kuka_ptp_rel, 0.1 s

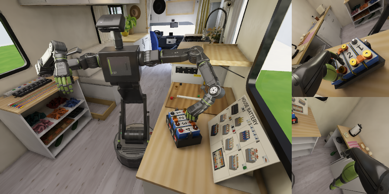R joints 86 63 -46 129 -92 95 -139, 381 -210 382, 0 -1 -100, 92 39 0, 96, tips 15 -12 123, 21 106 124, 4 106 125, -13 107 122, -28 104 102. L joints -54 105 24 75 148 -68 -104, 388 486 133, -1 0 -100, -22 98 0, 10, tips 3 -30 125, 27 -66 126, 7 -45 71, -10 -41 63, -21 -41 57. Torso joints 458. Base. Camera 1005 282 726, -82 -10 -56, -7 100 -7

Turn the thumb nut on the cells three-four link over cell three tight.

L: GRIP(16.2)
L: SET_thumb({thumb_x 1.9, thumb_y -1.2, thumb_z -0.4})
L: SET_index({index_x -1.8, index_y 1.1, index_z -0.5})
